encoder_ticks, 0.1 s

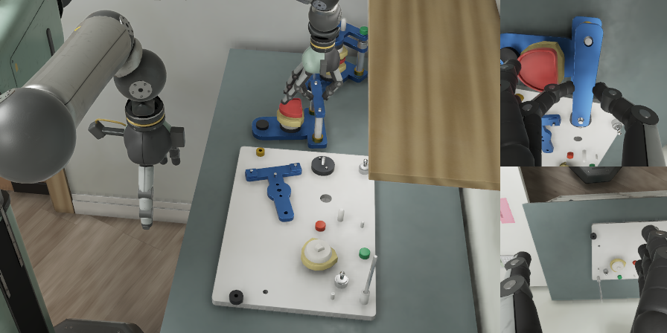R joints 131 37 -104 139 -72 30 103, 351 -134 379, 0 0 -100, 0 100 0, 126, tips 0 -75 145, 23 74 147, 0 74 147, -23 74 147. L joints 90 38 -124 48 -63 23 -69, 632 469 122, 0 0 -100, 99 11 -1, 20, tips 0 20 144, 23 -78 145, 0 -18 146, -23 -86 142. Torso joints 896. Base. Camera 585 -939 1223, -6 72 -70, 100 9 0
3543,2465,860,3628,1230,2386,3218,126,0,-75,145,23,74,147,0,74,147,-23,74,147,3076,2483,632,2593,1327,2304,1267,20,0,20,144,23,-78,145,0,-18,146,-23,-86,142,896,0,0,2048

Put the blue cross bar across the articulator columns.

3543,2465,860,3627,1230,2385,3217,126,0,-75,145,23,74,147,0,74,147,-23,74,147,3065,2465,624,2565,1326,2317,1261,5,0,2,137,23,-77,146,0,10,133,-23,-89,140,896,0,0,2048
